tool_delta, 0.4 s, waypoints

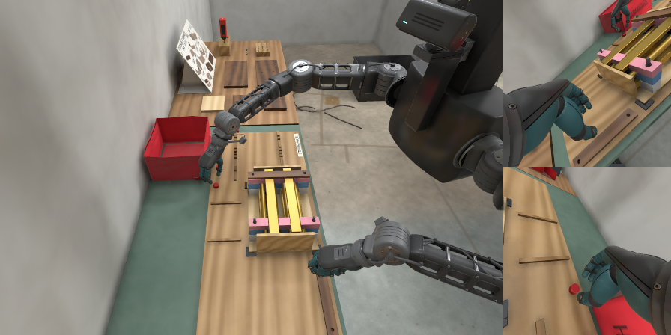R -159 855 811, 0 100 0, -69 0 -73, 31, tips 15 24 124, 24 70 125, 6 69 125, -10 40 66. L 197 785 389, -1 100 0, 98 1 -18, 36, tips 15 -21 124, 23 -73 126, 6 -72 126, -10 -41 66. Base. Camera 1698, -1 70 71, 100 1 0

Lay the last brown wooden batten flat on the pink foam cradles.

R500500500500500500499t500500500i500500500m500500500r500500500 L480511565499499476499t500500500i500500500m500500500r500500500 B500500500
